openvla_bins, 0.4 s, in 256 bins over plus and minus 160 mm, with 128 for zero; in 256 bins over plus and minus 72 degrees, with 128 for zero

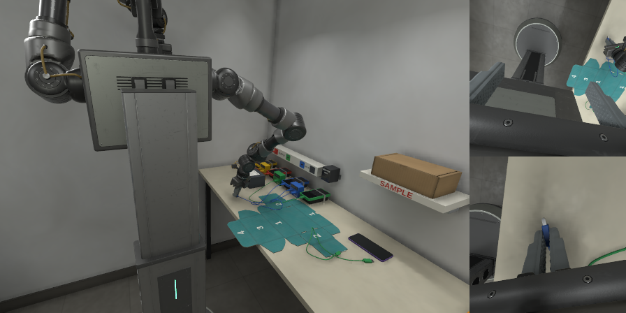R 8 208 1332, -26 83 50, 66 -23 71, 7. L -308 -323 964, -3 95 32, 90 -11 42, 110. Base. Camera 653, 3 -95 -32

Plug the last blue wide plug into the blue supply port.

102 109 175 127 136 131 1 128 128 128 128 128 128 255 128 128 128
